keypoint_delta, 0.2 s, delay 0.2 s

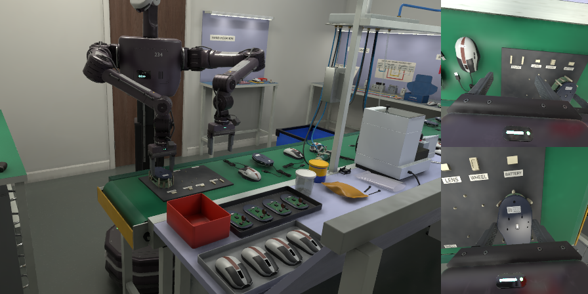R -214 583 1381, 0 100 0, -82 0 -57, 76. L 28 486 1413, 0 100 -1, -82 0 -57, 92. Base. Camera 642, 2 32 95, 100 -6 0

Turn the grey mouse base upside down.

R500500501513500508487499489 L500500500 B500500500
